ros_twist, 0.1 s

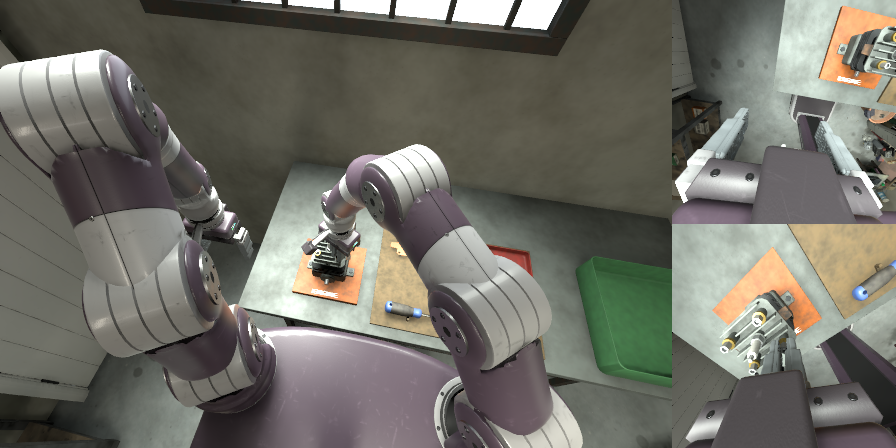R 396 89 976, 0 0 -100, -48 -88 0, 9. L 299 332 1089, 0 0 -100, 0 -100 0, 94. Base. Camera 11 16 1718, 54 11 -84, 21 -98 0

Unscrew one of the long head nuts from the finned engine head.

right_twist: {linear: {x: 0.000, y: 0.000, z: 0.000}, angular: {x: -0.01, y: 0.00, z: 2.18}}
right_gripper: {position: 0.000}
left_twist: {linear: {x: 0.000, y: 0.000, z: 0.000}, angular: {x: 0.00, y: 0.00, z: 0.00}}
left_gripper: {position: 0.094}
cmd_vel: {linear: {x: 0.000, y: 0.000}, angular: {z: 0.00}}
